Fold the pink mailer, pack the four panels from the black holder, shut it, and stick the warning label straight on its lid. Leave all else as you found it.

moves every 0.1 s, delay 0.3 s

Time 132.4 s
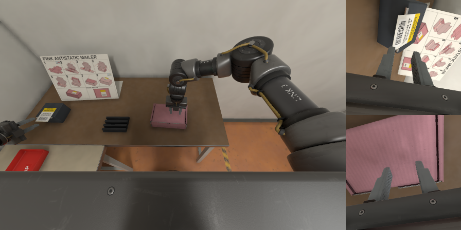C558 R510650349497600501600504492029e564554333 L312651332512548587501413549030e353581252 E500558

R506484515502500503500 L502507514e513521511
R508480526503500505500 L502509516e513518514
R507481526502500504500 L502508514e510513512
R505490515501500502500 L501504507
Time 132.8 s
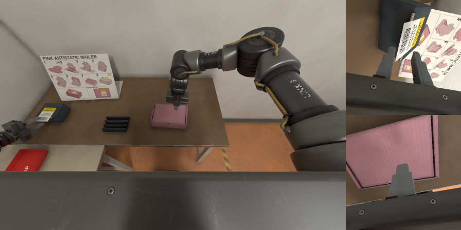C558 R511644353494600502600506492000e567549333 L311655337512547588500412547030e359594256 E500558

hold
hold
hold
R500500500
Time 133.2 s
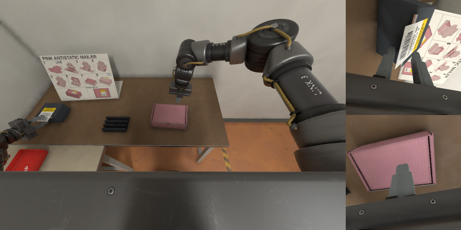C558 R513639360490599504599510493000e571546333 L312657340512547588500412547030e362597259 E500558

L501500501500500500495
hold
hold
L500499499500500500495
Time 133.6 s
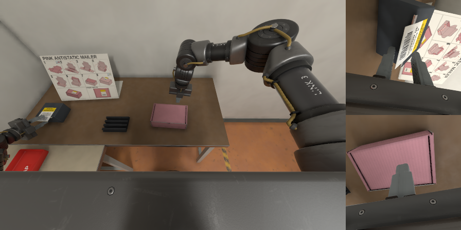C558 R513639360490599504599510493000e571546333 L312657340512547588500412547030e362597259 E500558

hold
L500500500500500500495
hold
L500500500500500500495
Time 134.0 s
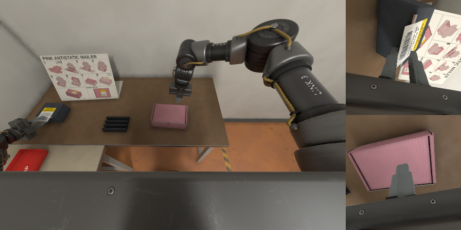C558 R513639360490599504599510493000e571546333 L312657340512547588500412547020e362597259 E500558

hold
L500499500500500500497
hold
L501501499500500500497
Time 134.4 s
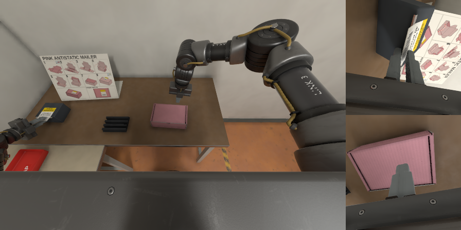C558 R513639360490599504599510493000e571546333 L312657340512547588500412547010e362597260 E500558

hold
L501506498
L501505498
L501500497
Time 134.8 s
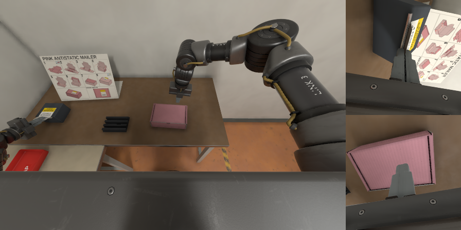C558 R513639360490599504599510493000e570546333 L311656340511545589501411545000e361597259 E500558

L501492495
L501484491
L500478486e477454487
L501475484
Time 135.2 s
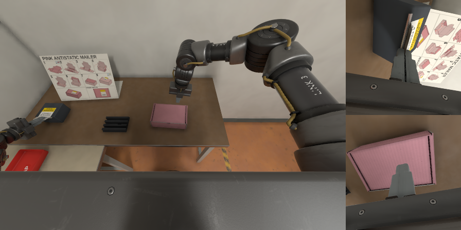C558 R513639360490599504599510493000e571546333 L312655340511546588500411546000e360594258 E500558

L501474484
L504479487
L509486492
L517490497
